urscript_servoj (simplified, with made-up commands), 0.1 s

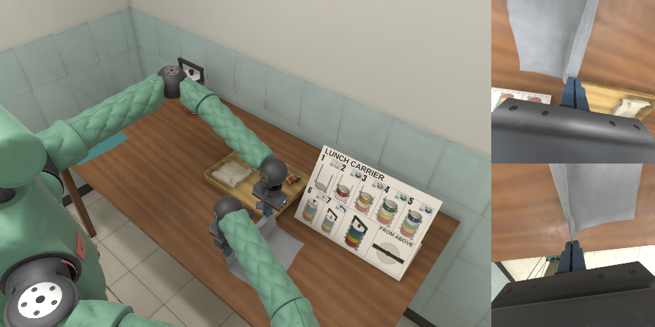R joints 84 43 -94 131 82 -83 65, 541 -73 889, -3 7 -100, 41 -91 -8, 2. L joints 95 26 -104 103 92 -82 -80, 729 4 897, -3 9 -100, -41 91 9, 2. Torso joints 637. Base. Camera 275 -745 1931, 33 66 -68, 89 -45 -1
right: servoj([1.4586, 0.7500, -1.6423, 2.2916, 1.4301, -1.4454, 1.1272])
right: rq_move(251)
left: servoj([1.6587, 0.4604, -1.8201, 1.7982, 1.6018, -1.4372, -1.3954])
left: rq_move(251)
set_torso([0.637])
set_base([0.000, 0.000, 0.0000])

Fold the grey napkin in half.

right: servoj([1.4442, 0.8019, -1.6349, 2.2791, 1.4481, -1.3966, 1.0513])
right: rq_move(246)
left: servoj([1.6556, 0.4117, -1.8318, 1.7445, 1.6163, -1.4728, -1.3895])
left: rq_move(247)
set_torso([0.640])
set_base([0.000, 0.000, -0.0002])
